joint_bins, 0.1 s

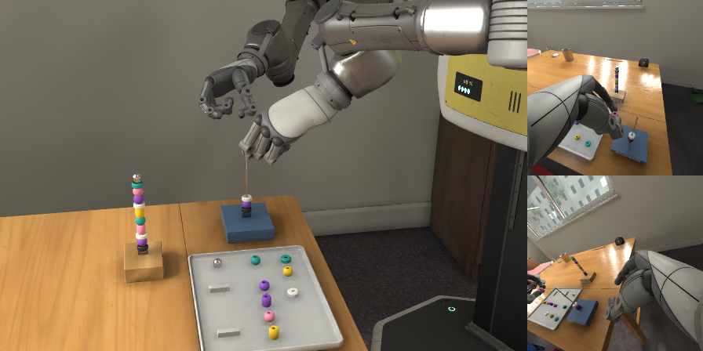R joints -32 89 -1 136 -9 -13 151, 471 -322 139, 33 78 -53, 92 -39 0, 15, tips 16 29 122, 18 73 123, 7 47 80, -11 44 71. L joints 100 39 -85 115 -129 66 -46, 550 -98 160, 10 -55 -83, -98 -19 0, 2, tips 18 -38 122, 19 -64 123, 7 -49 68, -11 -46 60. Torso joints 529. Base. Camera 1131 807 617, -50 -76 -42, -84 55 0

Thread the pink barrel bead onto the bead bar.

128 128 128 128 128 128 128 38 128 128 128 128 128 128 128 128 128 128 128 128 129 126 129 127 129 127 126 0 128 128 128 128 128 128 128 128 128 128 128 128 128 128 128 128
